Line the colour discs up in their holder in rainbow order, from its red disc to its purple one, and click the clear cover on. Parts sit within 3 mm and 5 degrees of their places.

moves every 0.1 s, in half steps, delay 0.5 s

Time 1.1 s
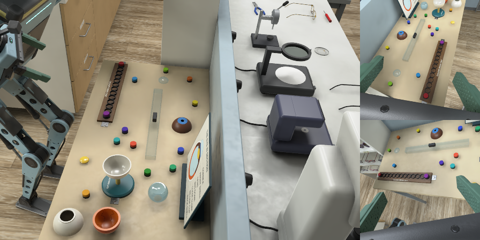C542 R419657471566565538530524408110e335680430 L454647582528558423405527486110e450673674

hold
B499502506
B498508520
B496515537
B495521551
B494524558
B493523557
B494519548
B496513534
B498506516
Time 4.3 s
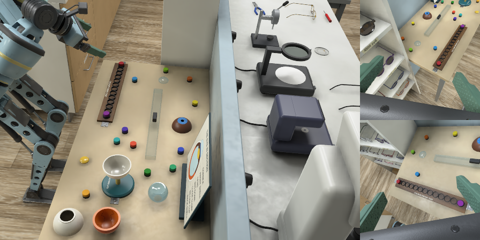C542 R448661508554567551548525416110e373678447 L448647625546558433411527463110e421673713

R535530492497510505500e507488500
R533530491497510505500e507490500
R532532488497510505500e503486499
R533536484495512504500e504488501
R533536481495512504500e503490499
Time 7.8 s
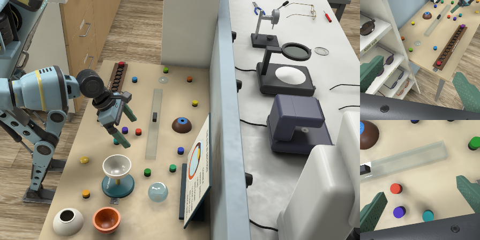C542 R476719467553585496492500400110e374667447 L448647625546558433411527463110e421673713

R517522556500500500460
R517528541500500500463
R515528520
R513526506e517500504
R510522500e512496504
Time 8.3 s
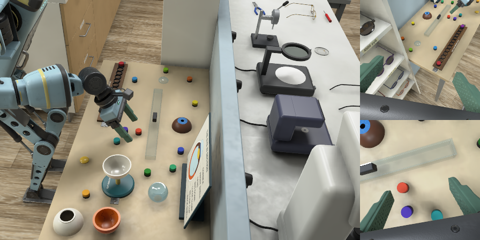C542 R478720472553585495492500400080e376667447 L448647625546558433411527463110e421673713

R506512499
R502504501
hold
R500500500502500501477
hold
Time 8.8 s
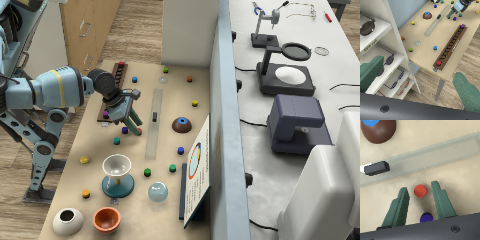C542 R482727480553585495492499400036e384668449 L448647625546558433411527463110e421673713

hold
hold
R500494500498498499500
R499472504498494499492
R496450512500488500500
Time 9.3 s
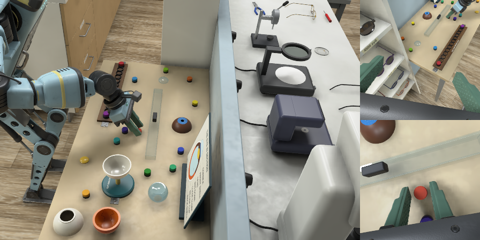C542 R482728480552585496492500400024e385668450 L448647625546558433411527463110e421673713

R489446536500476500500
R484454562500466500500
R480470578500462500500
R478484584500462500500
R476494588500462500500
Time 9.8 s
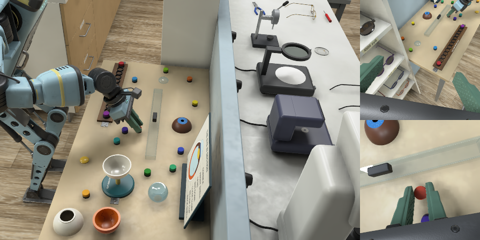C542 R482724481553585497495500400019e385668449 L448647625546558433411527463110e421673713

R476496588502462501500
R474498587502462501500e526490508
R474500587500462500500
R474498587500462500500
R474498587500462500500
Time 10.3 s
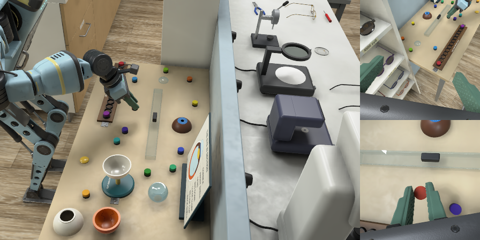C542 R478715500551585514527499404019e385666449 L448647625546558433411527463110e421673713

R474500587500462500500
R475500585502464501500
R475498585502464501500
R472500585500462500500
R472500585500462500500e550492533
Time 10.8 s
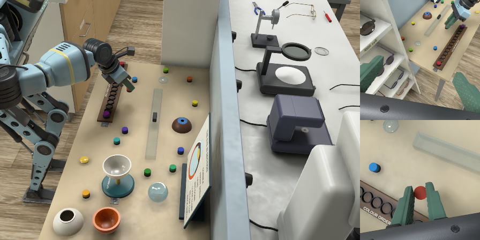C542 R471714524542585531560499420019e392665452 L448647625546558433411527463110e421674712

R473500584501462498500e551490538
R474500579500464500500
R473504574502468501500
R480504564502472501500
R485508550500476500500
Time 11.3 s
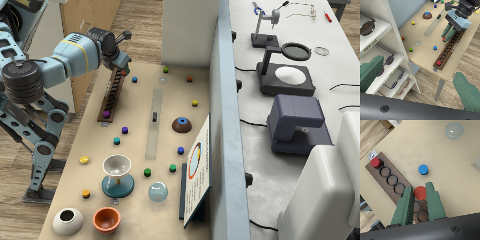C542 R464714548528585544585500447019e405665459 L448647625546558433411527463110e421674712

R490510532500484500500
R494510515500490500500
R497506505
hold
R500502500
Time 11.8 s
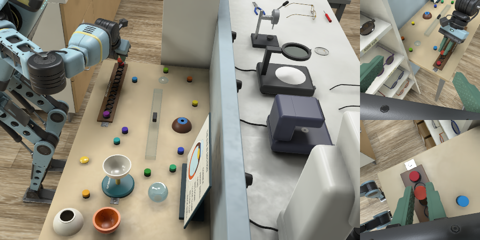C542 R457715569513585551597500475019e418664469 L448647625546558433411527463110e421673713

hold
hold
hold
R505512493
R507524490
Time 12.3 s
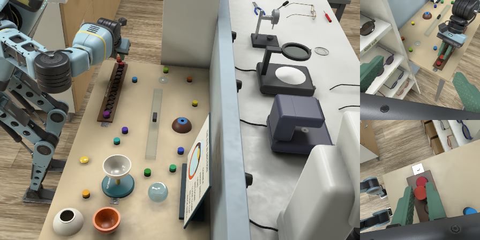C542 R456717572510585552598500482019e422665473 L448647625546558433411527463110e421673713

R503528492
R501526496
R500524500
R500520500e502502501
R500514500
R502506501501500498517
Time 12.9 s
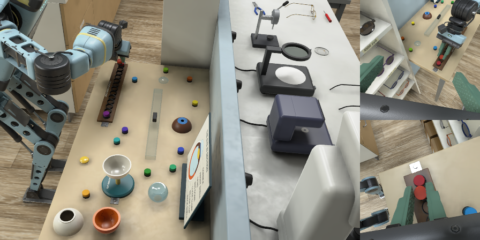C542 R457720571510585551598500482019e421667472 L448647625546558433411527463110e421673713

R500502500
hold
hold
R502496501
R506476499500506500500
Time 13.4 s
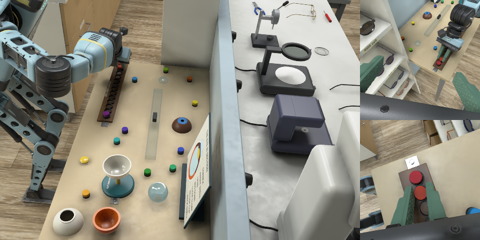C542 R457726570510585551598500482019e421669472 L448647625546558433411527463110e421674713

R517454497500512500500
R545452492500522500500
R576464489500532500500
R590480487502536501500e515486517
R594492487503536499500e518492523
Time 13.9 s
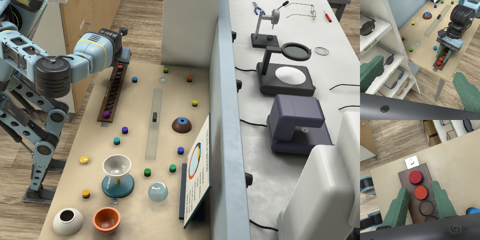C542 R457726570510585552598500482036e421669472 L448647625546558433411527463110e421674713

R596498484501536498500e518494523
R595502483501536498500
R595502483501536498500
R594506485501536498500
R595504486501536498500
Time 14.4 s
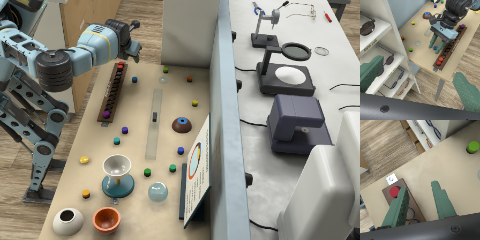C542 R472716568522585549591500459036e423664474 L448647625546558433411527463110e421673713

R594506485501536498500
R592508486500536500500e527500548
R588512488500534500500e530498558
R569516492499528497500
R547516496499520497500
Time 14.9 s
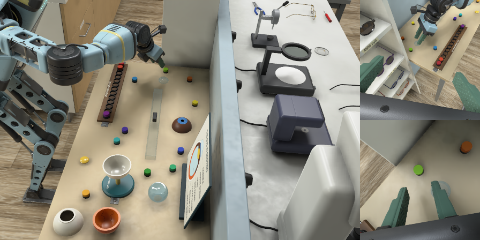C542 R498716563538584539572500431036e429664482 L448647625546558433411527463110e421673713

R523514499500510500500
hold
hold
hold
R510522500
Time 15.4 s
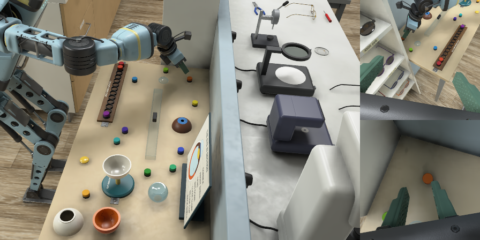C542 R522718559549583526547500412036e436665496 L448647625546558433411527463110e421673713

R517542500
R516542501
R512526504
R505512503
hold
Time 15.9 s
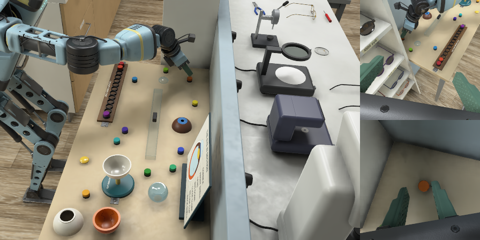C542 R525720559550583524543500410036e438666498 L448647625546558433411527463110e421673713

hold
R500500500500500500477
hold
hold
hold
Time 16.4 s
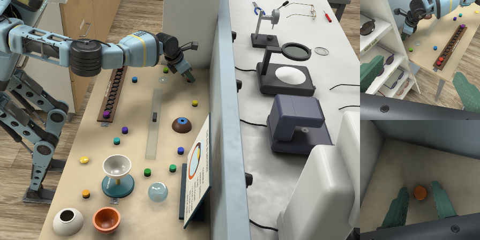C542 R528728560550583524543500410036e439671502 L448647625546558433411527463110e421673713

R500496500
R497474501500496500492
R489450502501490498500
R459446503500478500500
R429454504500468500500
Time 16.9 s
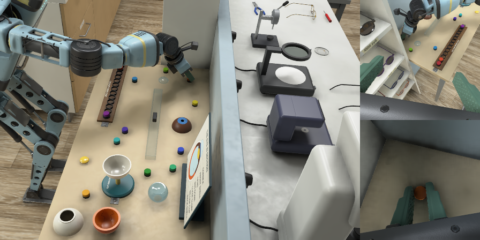C542 R528728560550583524543500410020e439671502 L448647625546558433411527463110e421673713

R409470505500466500500
R402486505500464500500e467488438
R401496506500464500500
R401500506502464501500
R399504505501464503500
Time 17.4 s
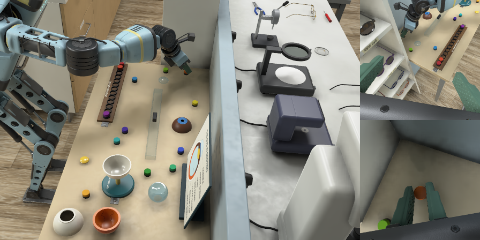C542 R522718560547583530554500416020e437667497 L448647625546558433411527463110e421673713

R397504504499464502500
R397504504500464500500
R400504504500464500500e467502463
R404506504501466503500e473500472
R412506504501468503500e476504476
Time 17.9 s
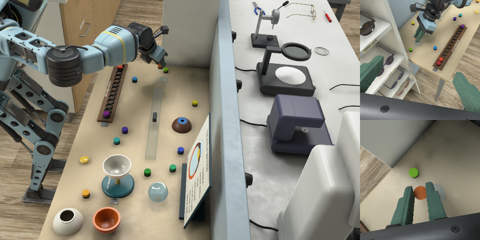C542 R495715562535583544578499438020e428665480 L448647625546558433411527463110e421673713

R427508503500472500500e479506481
R443512502500478500500e485506487
R462514503499486502500
R480512501499492502500
R493508500
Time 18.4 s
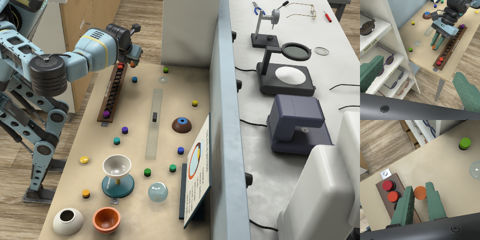C542 R469716563519583552594500466020e419666470 L448647625546558433411527463110e421674713

hold
hold
R500500500
R500502500
R498514499
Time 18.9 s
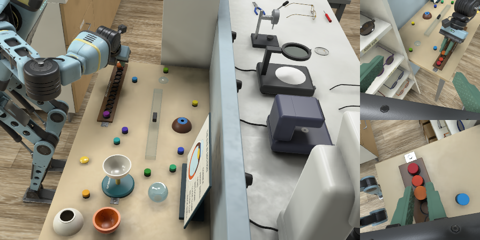C542 R457719564510583554598500481020e415668467 L448647625546558433411527463110e421673713

R498526499
R500528500
R500522500
R500514500
R500508500501500498516
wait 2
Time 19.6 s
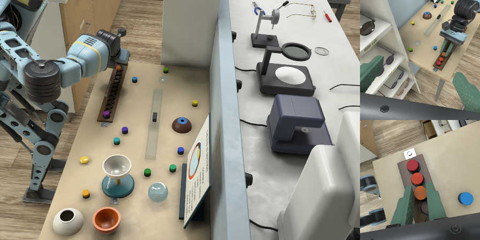C542 R457723564510583554598500481020e415669466 L448647625546558433411527463110e421673713

hold
R500496500
R500474493499506502500
R500452483499512502500
R499452453500522500500
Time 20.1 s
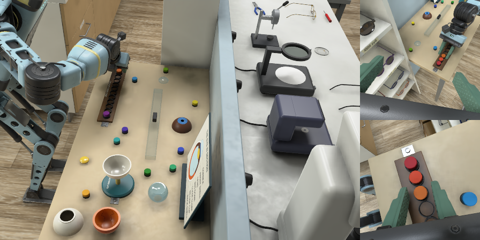C542 R457726564511583555598499481036e415671466 L448647625546558433411527463110e421673713

R499464424500532500500
R498480408500536500500e418486446
R497492406499538502500
R497498406501538503500
R497500403499536502500
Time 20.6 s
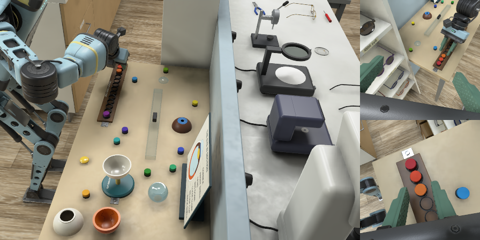C542 R457719561514583554597500475036e413669465 L448647625546558433411527463110e421673713

R498502401499536502500
R498502401500538500500
R497502403500538500500
R497502403499536502500
R497500403499536502500
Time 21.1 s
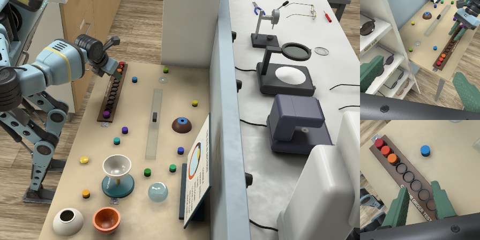C542 R456715535531583546582501443036e392666452 L448647625546558433411527463110e421673713

R498500401499538502500
R496502400499538502500e442504496
R495502402497536501500e447506500
R495500402498536499500e453504501
R496500400500538500500e459502503
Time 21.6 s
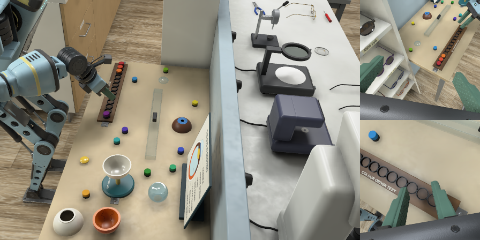C542 R454715508544584532557501418036e369667446 L448647625546558433411527463110e421673713

R495502402499538502500e464504502
R494502401499536502500
R495500399500536500500
R494500401500538500500
R494502401499538502500
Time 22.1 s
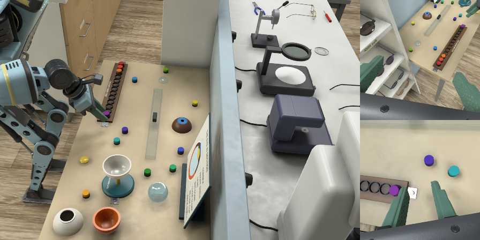C542 R453715480553584514524501403036e353668446 L448647625546558433411527463110e421674712

R494502401499536502500e493504500
R492502399499536502500e497506501
R492502399500538500500e503502499
R495504402498538499500e511498498
R496508407497536501500e518502495
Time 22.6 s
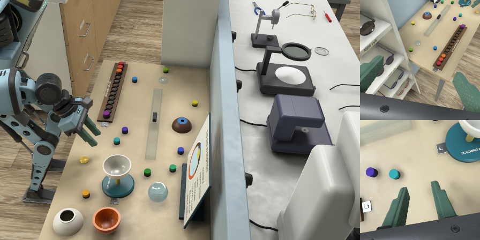C542 R451716452553585495488501401036e345668447 L448647625546558433411527463110e421674713

R500516427499528502500e524500497
R505518450500520500500
R505510475500512500500
hold
hold
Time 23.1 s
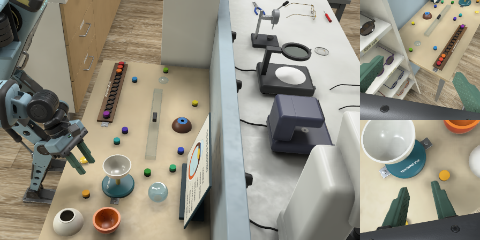C542 R448717424547585476454500411036e346668447 L448647625546558433411527463110e421674713

R499500502
R498502499
R494512498
R491522496
R496526495
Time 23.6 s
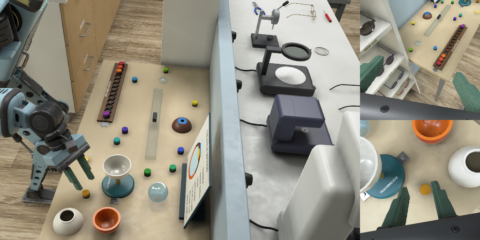C542 R449719415543585470443500418036e350668446 L448647625546558433411527463110e421674713

R505528493
R509526494
R509522494
R504514498
R500504500
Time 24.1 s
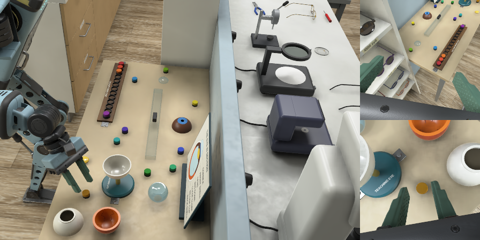C542 R447722414543585470443500418036e349668446 L448647625546558433411527463110e421674713

hold
R500500500500500500477
hold
R500500500
hold
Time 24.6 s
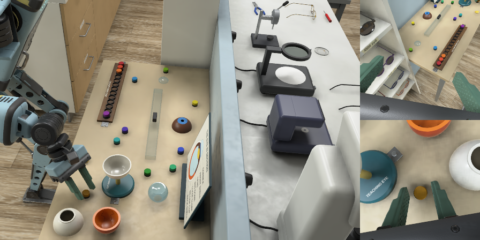C542 R449728413543585470443500418036e351668446 L448647625546558433411527463110e421674713

R502494501
R501470506500502500492
R500444517500504500500
R502442550500508500500
R503456583500512500500
R504476600499514502500e508504496
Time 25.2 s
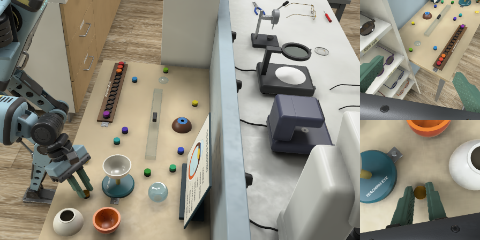C542 R449728413543585470443500418020e351668446 L448647625546558433411527463110e421674713

R503492607499514502500e521506498
R505498608500514500500
R505502608502514501500
R505502608502512501500
R505502608502512501500
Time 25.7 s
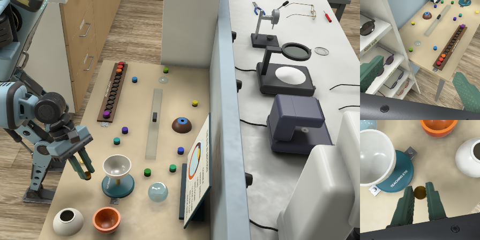C542 R450716424542585468438500421019e350667446 L448647625546558433411527463110e421674713

R504502610502514501500
R505502608500514500500
R505502608500514500500e599492515
R503504607502514501500e604490526
R503500607502514501500
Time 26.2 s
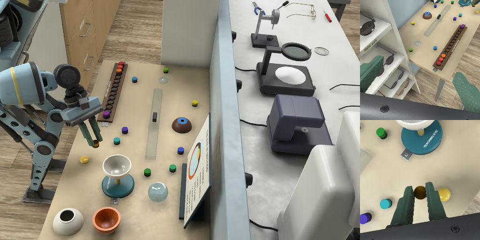C542 R451715454537585462429500430019e360667446 L448647625546558433411527463110e421674713

R503504607502514501500
R505502608500514500500
R505502608500514500500e612490573
R504502610502512501500e604468582
R504502610502512501500e596450593
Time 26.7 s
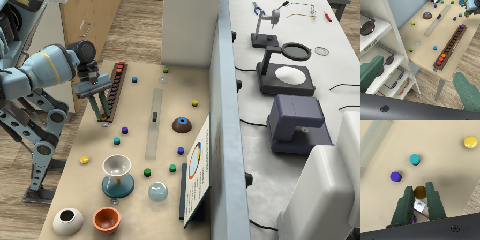C542 R453715484532585458420500440019e385666449 L448647625546558433411527463110e421673713

R505502608500514500500e588444605
R505500608500514500500e576440611
R503502604502512501500e558438616 Le498498503
R504504600502512501500e543440613
R502508584502510501500e530458601
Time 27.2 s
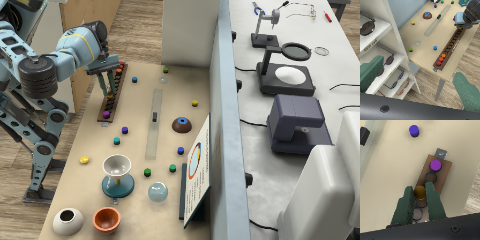C542 R455716515526585454413500451019e416663467 L448647625546558433411527463110e421673713

R502508567500508500500e521480575
R502514543500506500500
R501512523
R500508510
hold
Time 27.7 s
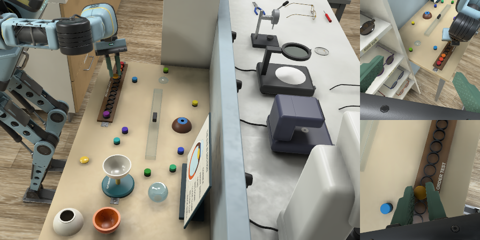C542 R456717544520585451407500462019e435647498 L448647625546558433411527463110e421673713

hold
hold
hold
hold
R501500498
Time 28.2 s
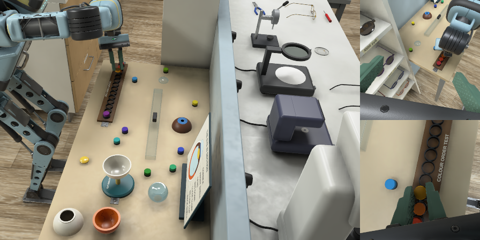C542 R457719555518585450406500466019e439646511 L448647625546558433411527463110e421673713

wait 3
R499512502
R498524503
R498526503
R499522502
R500516500
R500508500502500501517
hold
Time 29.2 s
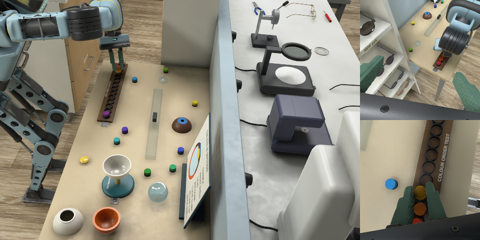C542 R457720555518585450406500466019e439647511 L448647625546558433411527463110e421673713

hold
R500500500
R500496500
R504478498500496500500
R511458495498488499500
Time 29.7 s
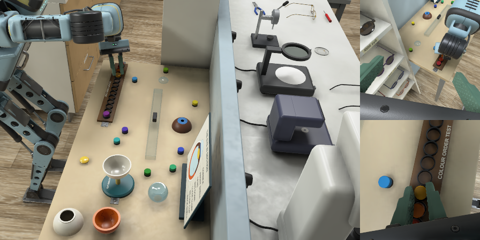C542 R456725555518585450406500466026e440650512 L448647625546558433411527463110e421673713

R529456486498478499500
R549464475501470498500
R559478471501464498500
R562488470498464499500
R563496469498464499500e483492461
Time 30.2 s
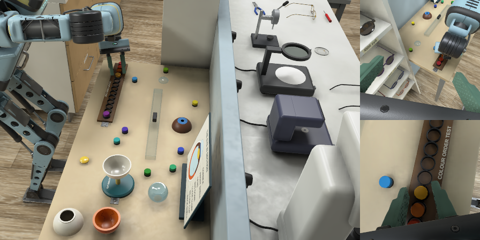C542 R457723555518585451406500465036e440649511 L448647625546558433411527463110e421673713

R565498470501464498500
R565498470501464498500
R563502469499464497500
R562502470499464497500
R561502472500464500500
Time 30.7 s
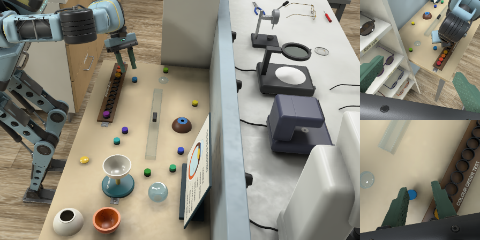C542 R470715549532585457420500440036e435644501 L448647625546558433411527463110e421673713

R562502470500464500500e483504469
R562502470499464497500
R561498472499464497500
R562502470501464498500
R562502470501464498500
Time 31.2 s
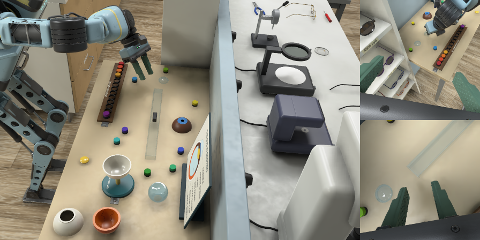C542 R487715540545584470445501417036e431645490 L448647625546558433411527463110e421673713

R561502472501464498500
R561500472499464497500
R560504473499464497500
R560508473499464497500e509520504
R558510477499464497500
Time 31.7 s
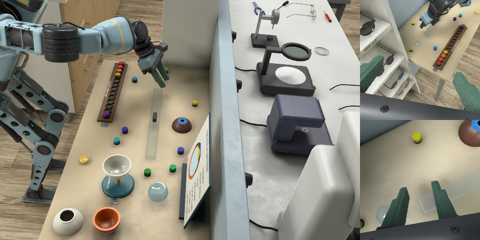C542 R505715531553584487476500403036e427649482 L448647625546558433411527463110e421673713

R546512486498470499500
R532516493500480500500
R517508497500490500500
R504502501
hold
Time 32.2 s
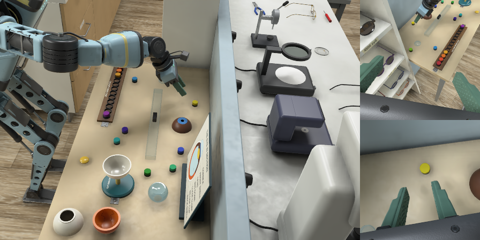C542 R521717523555583506510500401036e427654481 L448647625546558433411527463110e421673713

hold
R509524501
R518544503
R517544504
R512526504
